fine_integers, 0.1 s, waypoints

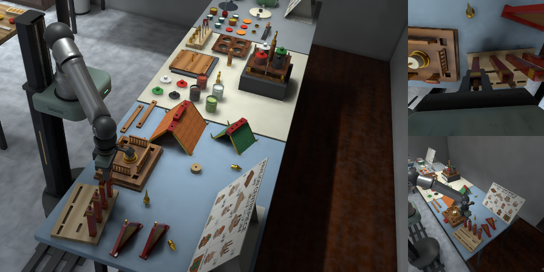R 439 -426 1002, 0 0 -100, 17 -99 0, 19. Base. Camera 990 -1351 2149, -17 73 -66, 95 31 10
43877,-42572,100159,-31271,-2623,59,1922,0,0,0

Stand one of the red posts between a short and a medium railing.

43128,-39596,106221,-31289,-2629,37,0,1,-1,0
